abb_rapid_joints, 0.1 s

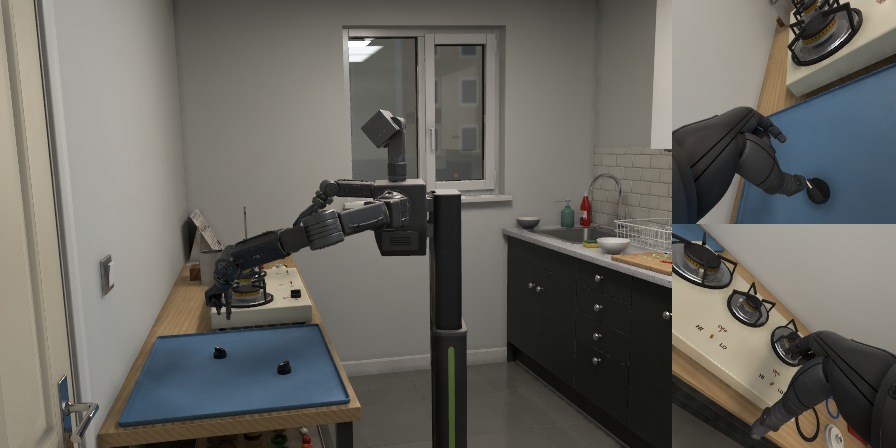R joints 94 99 -89 121 87 -59 9, 422 -397 257, -1 0 -100, 97 25 -1, 81, tips 13 -11 103, 18 89 104, 3 90 105, -10 91 102, -23 86 87. L joints 88 60 -107 80 118 -41 -43, 573 319 126, -1 0 -100, -68 74 0, 32, tips 13 -9 105, 13 -70 106, 5 -36 62, -9 -34 56, -18 -33 50. Torso joints 829. Base. Camera 61 1915 609, 10 -99 -14, -99 -10 -3
T_ROB_R: MoveAbsJ [94.4,98.8,-88.8,121.2,87.0,-58.9,9.1], vmax, fine, tool0;
T_ROB_R: g_MoveTo 80.6;
T_ROB_R: Set_thumb [12.9,-11.0,103.1];
T_ROB_R: Set_index [17.6,89.2,103.8];
T_ROB_R: Set_middle [3.3,90.3,104.7];
T_ROB_R: Set_ring [-10.1,90.6,102.0];
T_ROB_R: Set_little [-23.2,86.4,86.5];
T_ROB_L: MoveAbsJ [88.0,60.4,-106.7,79.8,118.3,-41.5,-43.0], vmax, fine, tool0;
T_ROB_L: g_MoveTo 31.9;
T_ROB_L: Set_thumb [12.7,-8.7,104.7];
T_ROB_L: Set_index [12.8,-70.0,105.6];
T_ROB_L: Set_middle [5.4,-36.5,62.1];
T_ROB_L: Set_ring [-8.6,-33.6,55.5];
T_ROB_L: Set_little [-17.7,-32.9,49.9];
Set_torso [828.5];
Set_base [0.0,0.0,0.0];

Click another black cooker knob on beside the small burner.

T_ROB_R: Set_ring [-10.0,90.6,102.0];
T_ROB_R: Set_little [-23.8,88.8,84.9];
T_ROB_L: MoveAbsJ [80.4,58.0,-103.6,70.4,123.0,-39.9,-51.6], vmax, fine, tool0;
T_ROB_L: g_MoveTo 31.5;
T_ROB_L: Set_thumb [12.5,-8.8,104.7];
T_ROB_L: Set_middle [5.4,-36.5,61.6];
T_ROB_L: Set_ring [-8.7,-33.5,55.5];
T_ROB_L: Set_little [-17.3,-32.9,50.0];
Set_base [0.0,-0.1,0.0];
